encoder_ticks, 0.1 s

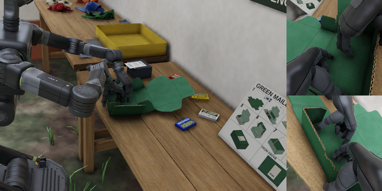R joints 86 34 -90 111 54 -66 52, 477 -43 29, -7 -4 -100, 85 52 -8, 68, tips 14 1 124, 21 84 125, 4 84 126, -13 85 122, -27 87 109. L joints 68 31 -64 88 77 -59 5, 536 38 14, -19 -19 -96, -68 73 -1, 69, tips 16 12 122, 16 -100 125, 6 -43 74, -10 -40 66, -22 -39 60. Torso joints 208. Base. Camera 277 -1412 851, 22 84 -49, 97 -21 9
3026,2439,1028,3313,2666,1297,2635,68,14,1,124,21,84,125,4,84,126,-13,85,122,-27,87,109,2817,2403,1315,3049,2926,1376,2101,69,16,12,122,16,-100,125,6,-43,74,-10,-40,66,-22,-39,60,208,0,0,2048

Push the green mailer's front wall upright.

3031,2422,1014,3278,2707,1287,2611,64,13,7,125,21,84,125,4,84,125,-13,85,122,-27,87,109,2827,2403,1321,3044,2936,1363,2095,60,10,7,123,15,-91,127,6,-43,74,-10,-40,66,-21,-39,60,206,0,0,2048
